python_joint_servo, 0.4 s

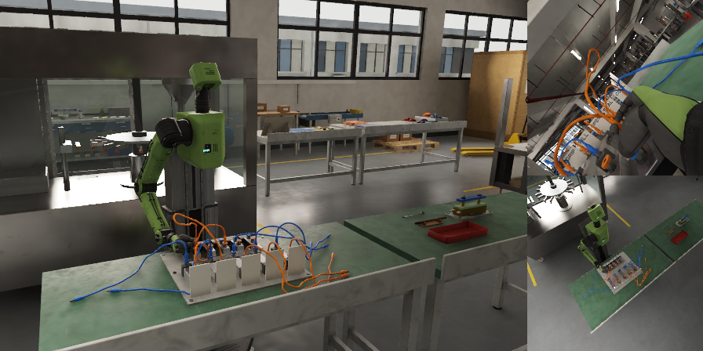R joints -40 9 97 38 93, 312 -163 941, 73 68 3, 68 -73 10, 0, tips 20 38 106, 18 57 109, 6 46 61, -11 44 54. Torso joints 821. Base. Camera 1785 -852 1629, -80 55 -24, 56 83 1
arm.servo_j([-0.696, 0.154, 1.700, 0.661, 1.628])
arm.gripper.move(0.000)
arm.move_thumb(0.020, 0.038, 0.106)
arm.move_index(0.018, 0.057, 0.109)
arm.move_middle(0.006, 0.046, 0.061)
arm.move_ring(-0.011, 0.044, 0.054)
torso.move(0.821)
base.move(0.000, 0.000, 0.000)

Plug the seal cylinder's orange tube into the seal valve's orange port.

arm.servo_j([-0.696, 0.154, 1.698, 0.661, 1.627])
arm.move_thumb(0.022, 0.062, 0.088)
arm.move_index(0.024, 0.032, 0.089)
arm.move_middle(0.007, 0.046, 0.062)
arm.move_ring(-0.011, 0.044, 0.055)
